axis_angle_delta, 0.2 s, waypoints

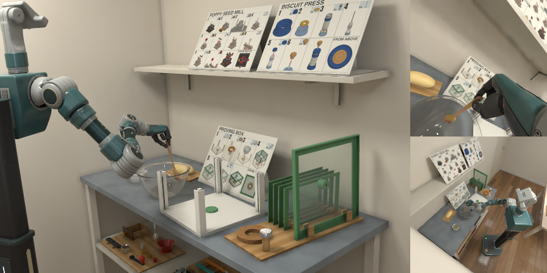R 537 -330 243, 37 -27 -89, 69 -55 46, 0, tips 16 38 124, 18 54 125, 7 45 63, -10 43 56, -22 41 51. Base. Camera -1130 -1194 710, 90 37 -23, 36 -93 -5

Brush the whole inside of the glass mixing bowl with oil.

position: 0.1 -0.3 -0.4; rotation: 0.62 0.73 -0.29 2.9; gripper: 0.0; thumb: 0.2 1.1 -0.4; index: 0.1 -1.1 -0.4; middle: 0.0 -0.1 0.0; ring: 0.0 -0.1 0.0; little: 0.1 -0.1 0.1
